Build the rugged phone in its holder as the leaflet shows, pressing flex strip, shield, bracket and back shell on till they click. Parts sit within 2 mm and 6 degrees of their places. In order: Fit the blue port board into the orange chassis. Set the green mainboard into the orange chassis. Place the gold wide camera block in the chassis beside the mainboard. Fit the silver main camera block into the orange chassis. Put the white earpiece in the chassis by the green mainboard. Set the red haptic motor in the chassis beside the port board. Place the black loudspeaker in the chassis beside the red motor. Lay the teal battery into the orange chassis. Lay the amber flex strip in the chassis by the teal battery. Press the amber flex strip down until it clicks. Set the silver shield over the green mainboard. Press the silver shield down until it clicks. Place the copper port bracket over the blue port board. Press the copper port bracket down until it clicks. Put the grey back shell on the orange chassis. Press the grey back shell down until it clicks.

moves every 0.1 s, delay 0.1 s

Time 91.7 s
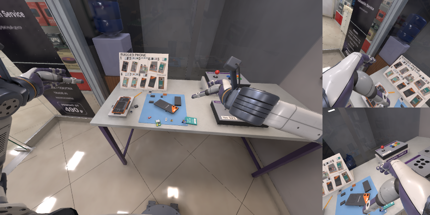C543 R543565344448557563574493567096t515488623i521606624m504606625r487607622l472604602e625563275 L412549343545541579586505449096t515512623i521394624m504394625r487393622l472396602e372596260 E505543

hold
R500498500 L500498500
R500493500e500493500 L500493500e500493500
R500485500e500485500 L500486500e501486499
R500478500e500478500 L500479500e500479500
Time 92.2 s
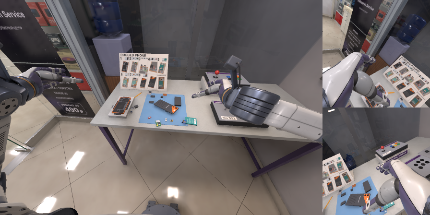C543 R543565344448557563574493567096t515488623i521606624m504606625r487607622l472604602e625563275 L412548343545541579586505449096t515512623i521394624m504394625r487393622l472396602e372596260 E505543

R500474499e500476501 L500473499e498473502
R500474500e500476501 L500474500e498473502
R500475500e500476501 L500475500e499475501
R500479500e500478500 L500478500e500478500
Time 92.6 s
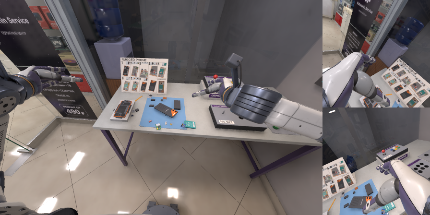C543 R543563344448557563574493567096t515488623i521606624m504606625r487607622l472604602e625562276 L413547343545541579586505449096t515512623i521394624m504394625r487393622l472396602e371594261 E505543

R500479500e500479500 L500479500e500479500
R500480500e500480500 L500480500e500480500
R500480500e500480500 L500480500e500480500
R500481500e500481500 L500480500e500481500
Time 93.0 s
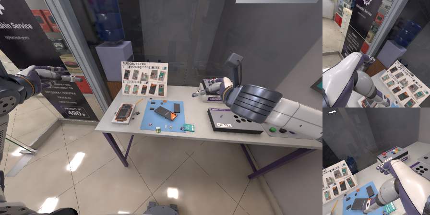C543 R543563344448557563574493567096t515488623i521606624m504606625r487607622l472604602e625562276 L413547343545541579586505449096t515512623i521394624m504394625r487393622l472396602e371594261 E505543

R500480500e500480500 L500479500e500480500
R500479500e500479500 L500480500e501480500
R500482500e500480499 L500483500e502483498
R500489500e501485499 L500489500e503489496
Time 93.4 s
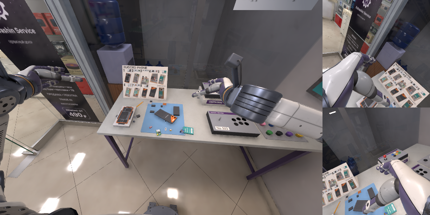C543 R543564344448557563574493567096t515488623i521606624m504606625r487607622l472604602e625562276 L413548343545541579586505449096t515512623i521394624m504394625r487393622l472396602e371595261 E505543

R500497500
hold
hold
hold
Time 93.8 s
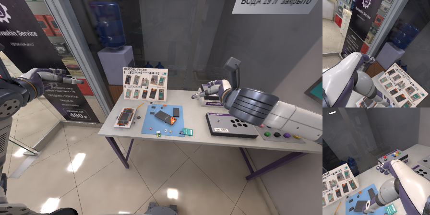C543 R543565344448557563574493567096t515488623i521606624m504606625r487607622l472604602e625563275 L413549343545541579586505449096t515512623i521394624m504394625r487393622l472396602e372596260 E505543

hold
B500500498
B501500492
B501500482
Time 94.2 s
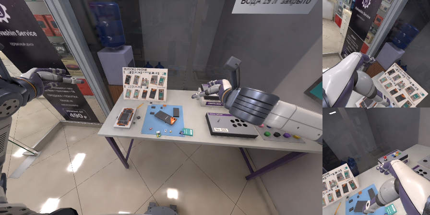C543 R543565344448557563574493567096t515488623i521606624m504606625r487607622l472604602e625563276 L413549343545541579586505449096t515512623i521394624m504394625r487393622l472396602e372596260 E505543

B502500470
B503500459
B504500449
B505501440
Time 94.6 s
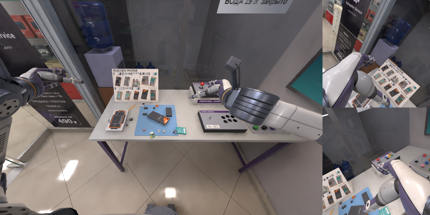C543 R543565344448557563574493567096t515488623i521606624m504606625r487607622l472604602e625563275 L413549343545541579586505449096t515512623i521394624m504394625r487393622l472396602e372596260 E505543

B506501432
B506501428
B506501424
B506501421
